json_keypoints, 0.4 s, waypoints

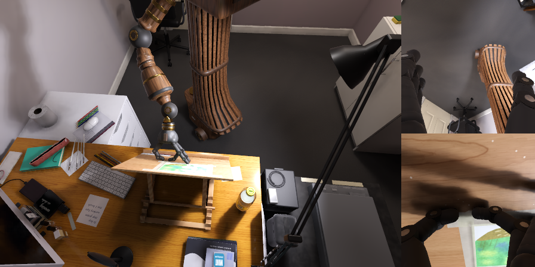R 405 -698 880, 58 -57 -58, 70 71 1, 16, tips 0 -22 129, 23 98 133, 0 13 130, -23 99 132. L 434 372 1304, 0 0 -100, 0 -100 0, 126, tips 0 76 145, 23 -74 147, 0 -74 147, -23 -74 147. Camera 819 -799 1752, -42 31 -85, 63 78 -3
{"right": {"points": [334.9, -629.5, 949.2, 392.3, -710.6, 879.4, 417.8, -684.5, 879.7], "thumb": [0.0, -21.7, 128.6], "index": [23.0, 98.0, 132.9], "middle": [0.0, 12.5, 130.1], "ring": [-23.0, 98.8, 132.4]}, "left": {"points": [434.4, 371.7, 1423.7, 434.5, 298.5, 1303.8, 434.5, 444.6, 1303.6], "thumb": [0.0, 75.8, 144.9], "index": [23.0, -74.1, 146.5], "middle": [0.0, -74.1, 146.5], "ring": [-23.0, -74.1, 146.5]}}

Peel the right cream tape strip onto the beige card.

{"right": {"points": [338.1, -628.5, 948.8, 397.1, -706.5, 878.6, 411.6, -692.7, 878.3], "thumb": [0.0, -14.1, 126.8], "index": [23.0, 91.5, 138.5], "middle": [0.0, 3.9, 127.0], "ring": [-23.0, 88.8, 139.4]}, "left": {"points": [435.4, 370.0, 1423.9, 435.4, 296.9, 1303.9, 435.4, 443.0, 1303.8]}}
